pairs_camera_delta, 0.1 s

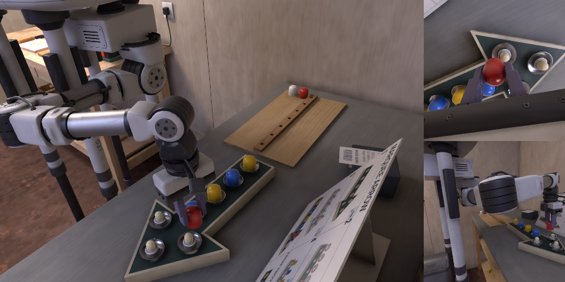R -40 152 634, 13 85 50, -80 39 -45, 34. Base. Camera 597, -7 -82 -56

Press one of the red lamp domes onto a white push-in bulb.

position x=-12 y=+13 z=-10 rotation rx=-0.2 ry=+0.0 rz=+0.1 grip=-34
